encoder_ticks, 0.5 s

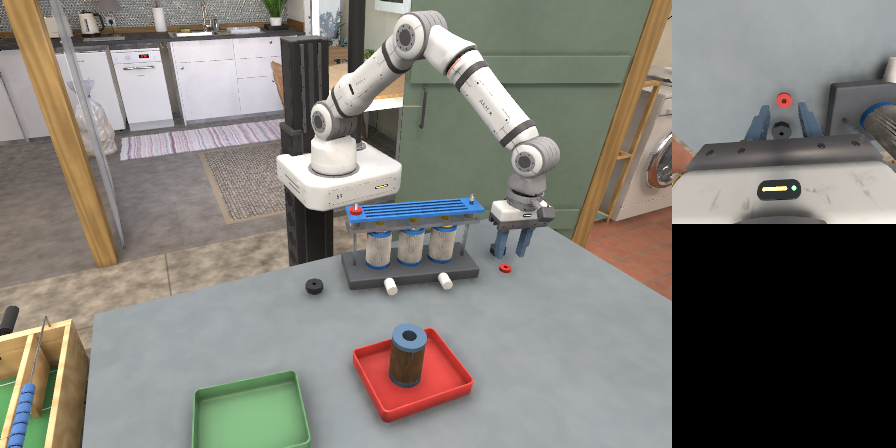R joints -12 45 82 0 54 30, 674 126 51, -1 0 -100, -31 -95 0, 41. Torso joints 494. Camera 1187 -577 583, -76 40 -51, 46 89 0
1916,2554,2978,2047,2664,2388,41,494

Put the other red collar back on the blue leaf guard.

1916,2571,2987,2047,2638,2389,41,494
